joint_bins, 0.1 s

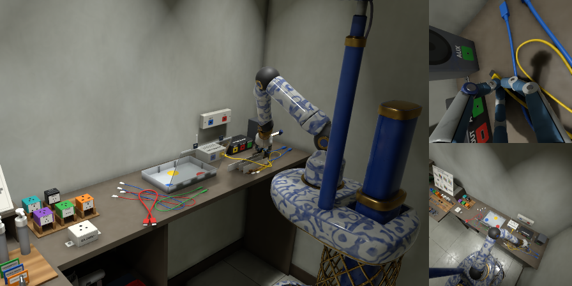R joints -13 55 -36 110 3 -10 -135, 586 -240 820, 44 -50 -75, -49 57 -66, 1, tips 0 -7 146, 8 4 145, -9 5 145. Torso joints 531. Base. Camera -658 1169 1556, 71 -61 -36, -64 -77 5

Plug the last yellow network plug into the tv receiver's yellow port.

127 125 127 129 127 130 128 0 128 128 128 128 128 128 128 128 128 128 128 128 128
